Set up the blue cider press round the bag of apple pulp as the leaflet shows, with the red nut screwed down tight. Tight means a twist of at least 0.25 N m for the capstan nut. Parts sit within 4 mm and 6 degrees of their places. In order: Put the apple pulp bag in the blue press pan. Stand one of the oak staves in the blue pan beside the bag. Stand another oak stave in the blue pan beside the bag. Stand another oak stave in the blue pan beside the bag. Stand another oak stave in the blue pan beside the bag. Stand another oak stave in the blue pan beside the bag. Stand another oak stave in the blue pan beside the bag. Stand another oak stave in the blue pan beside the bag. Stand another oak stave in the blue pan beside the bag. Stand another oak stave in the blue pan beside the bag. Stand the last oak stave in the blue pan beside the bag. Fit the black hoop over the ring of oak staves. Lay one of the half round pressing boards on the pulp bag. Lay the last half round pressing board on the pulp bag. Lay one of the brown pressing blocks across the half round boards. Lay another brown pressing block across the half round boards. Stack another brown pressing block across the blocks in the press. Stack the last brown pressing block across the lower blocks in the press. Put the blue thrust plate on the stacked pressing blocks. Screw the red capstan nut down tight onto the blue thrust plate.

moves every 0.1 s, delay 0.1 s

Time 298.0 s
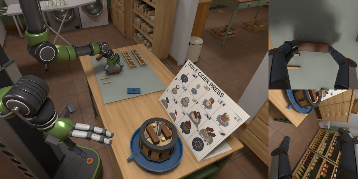C542 R474619320576564490563423492126t500425646i512574647m488574647e362599335 L471682505495598520596500527075t500547646i512454647m488454647e399600430

L511466470500517501500
L518467454500526501500
L523469440500533501500
L526472433500537501500
L527474431500539500500
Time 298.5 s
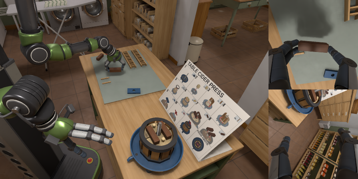C542 R473619320576564490563423492126t500425646i512574647m488574647e362599335 L477669490500598522600501497075t500547646i512454647m488454647e391598427

L527476430500539500500
L527476430500539500500
L528477429500539500500
L528477429500540500500
L528477429500540499500
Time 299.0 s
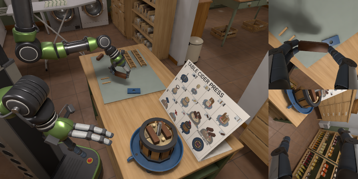C542 R473619320576564490563423492126t500425646i512574647m488574647e362599335 L488659461510597521584503446075t500547646i512454647m488454647e386598432

L528476429500540499500
L529476429499540499500
L529476428499540499500
L529476428499540499500
L529476428499540500500
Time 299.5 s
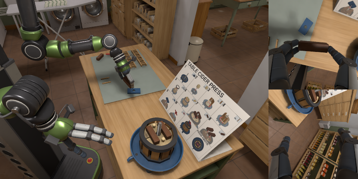C542 R473619320576564490563423492126t500425646i512574647m488574647e362599335 L499650432521597513543503410075t500547646i512454647m488454647e396600439

L530476429499540500500
L530476429498540500500
L529476429498539500500
L529476429498539500500
L529476430498540501500
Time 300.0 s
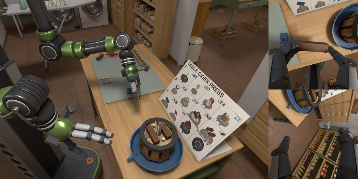C542 R474619320576564490563423492126t500425646i512574647m488574647e362599335 L511640403525597500489503401075t500547646i512454647m488454647e418600437

L529476430499540501500
L529476431499540502500
L528477431500539502500
L528479432500539502500
L527482434500538502500
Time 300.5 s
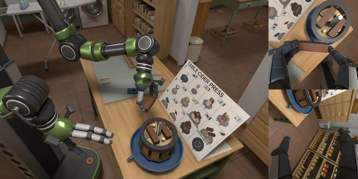C542 R474619320576564490563423492126t500425646i512574647m488574647e361599335 L522632374519597487438501422075t500547646i512454647m488454647e446591424

L525488437500537502500
L521498446500531502500
L516509458500524501500
L509520473500516500500
L504526487
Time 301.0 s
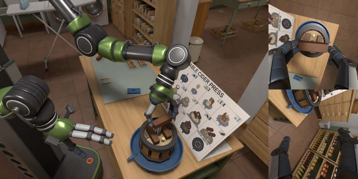C542 R474619320576564490563423492126t500425646i512574647m488574647e361599335 L532630351509598481410500457075t500547646i512454647m488454647e466573408

L500525496
L499516500500501500500
hold
hold
hold
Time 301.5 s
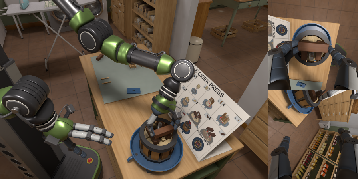C542 R473619320576564490563423492126t500425646i512574647m488574647e361599335 L532638348508598481407500462075t500547646i512454647m488454647e469570406

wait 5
L499499502
hold
hold
hold
L498502502
L498506503499500499500
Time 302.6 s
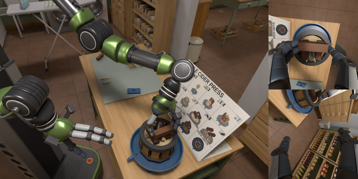C542 R473619320576564490563423492126t500425646i512574647m488574647e361599335 L532638349508598481407500462075t500547646i512454647m488454647e468571407

L499511504
L499514504
L499514502499499500500
L499512501
L499508501
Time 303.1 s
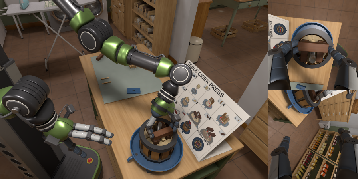C542 R473619320576564490563423492126t500425646i512574647m488574647e361599335 L532643350508598480408500462075t500547646i512454647m488454647e469571407

hold
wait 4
Lt500495500i500504500m500504500
Lt500501500i500500501m500500501
Lt500502500i500498500m500498500
Lt500503500i500497500m500497500
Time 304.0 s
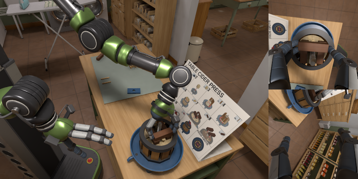C542 R473619320576564490563423492126t500425646i512574647m488574647e361599335 L532645350508598480408500461079t500548646i512452647m488452647e469571407

Lt500504500i500496500m500496500
Lt500507500i500493500m500493500
L499498500t500511500i500489500m500489500
hold
hold
hold
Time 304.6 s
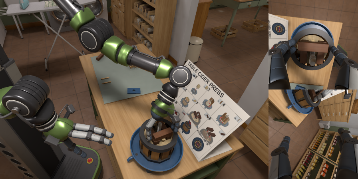C542 R473619320576564490563423492126t500425646i512574647m488574647e361599335 L532644350508598480408500461101t500560646i512441647m488441647e469570407

L499493501
L499483501
L497475504500499500500
L495473509500496500500
L489479522501489501500
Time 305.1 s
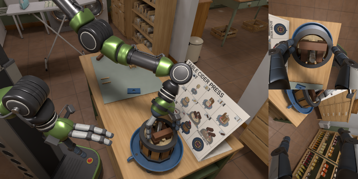C542 R474619320576564490563423492126t500425646i512574647m488574647e361599335 L532639350508598480408500461103t500561646i512440647m488440647e467573408

L481487538502480501500
L473495553503471502500
L468501564503466503500
L465506570503463504500
L465510572502461504500
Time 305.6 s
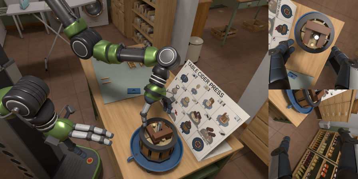C542 R473619320576564490563423492126t500425646i512574647m488574647e361599335 L524636368512598486425500433103t500561646i512440647m488440647e449590422

L465512572502461504500
L465513572502461504500
L465513572502461505500
L465513572502461505500
L465513572501461505500
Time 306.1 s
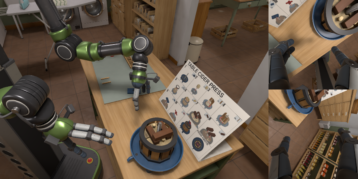C542 R473619320576564490563423492126t500425646i512574647m488574647e361599335 L511641398511599495471498404103t500561646i512440647m488440647e424599436

L465512572501461504500
L465513573500461504500
L465513573500461504500
L465513574499461504500
L465513574499461504500
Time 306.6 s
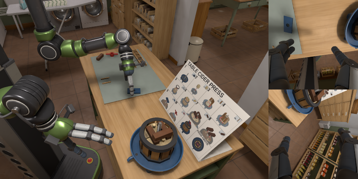C542 R473619320576564490563423492126t500425646i512574647m488574647e362599335 L499645425506600499521498402103t500561646i512440647m488440647e406600439

L465513574499461504500
L464513574498461504500
L464513574498461504500
L465513575498461503500
L465514575498462503500
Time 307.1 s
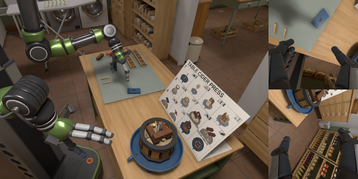C542 R473619320576564490563423492126t500425646i512574647m488574647e362599335 L484651458501600497573497432103t500561646i512440647m488440647e394599431

L465514575498462503500
L465514575497462502500
L465513575497461502500
L465513574497461502500
L465513574497461502500
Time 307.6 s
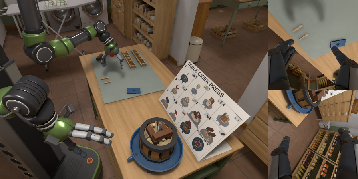C542 R473619320576564490563423492126t500425646i512574647m488574647e362599335 L471657488501600491598497480103t500561646i512440647m488440647e401600429

L465513573497461501500
L465512573497461501500
L466512573498461500500
L466512573498461500500
L466513573498462500500
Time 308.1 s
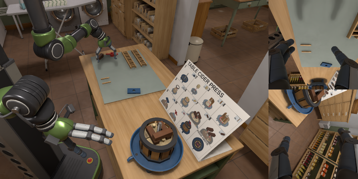C542 R473619320576564490563423492126t500425646i512574647m488574647e362599335 L457662517506599487594498535103t500561646i512440647m488440647e408600439

L466513572497462499500
L466514572498462499500
L466515571498461498500
L468518566498464498500
L473520557499469498500
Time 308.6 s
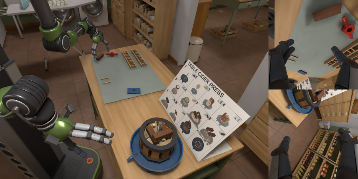C542 R473619320576564490563423492126t500425646i512574647m488574647e362599335 L444668546515598488562500578103t500561646i512440647m488440647e411599457

L480522542500477499500
L488523526500485500500
L494519512
L498512505
L499505501
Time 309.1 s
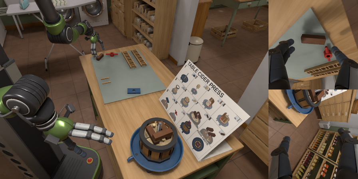C542 R473619320576564490563423492126t500425646i512574647m488574647e362599335 L438677560520598491539501592103t500561646i512440647m488440647e411596468

hold
hold
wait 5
L500499498
hold
hold
